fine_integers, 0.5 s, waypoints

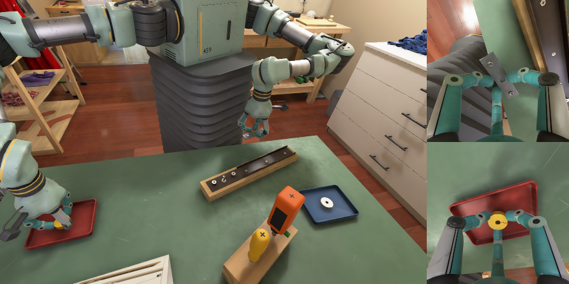R 225 -627 26, -1 0 -100, -94 -34 1, 31, tips 0 -23 146, 20 12 146, -20 11 147. L 315 21 72, 0 0 -100, 98 -18 0, 22, tips 0 25 134, 12 -10 132, -13 -10 131. Base. Camera 677 -505 558, -56 50 -66, 64 77 4
22513,-62672,2600,25717,-17977,-71,3051,0,-2337,14629,2043,1169,14638,-1978,1144,14662,31475,2083,7220,24085,20151,-15,2214,0,2498,13383,1212,-991,13195,-1326,-996,13132,0,0,0

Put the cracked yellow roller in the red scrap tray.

22480,-62734,1772,25720,-17971,-35,3170,0,-2501,14633,2208,1240,14639,-2138,1203,14644,31440,2102,7208,24086,20149,-19,751,0,1998,13139,1073,-654,12997,-1317,-712,13036,13,-14,-1
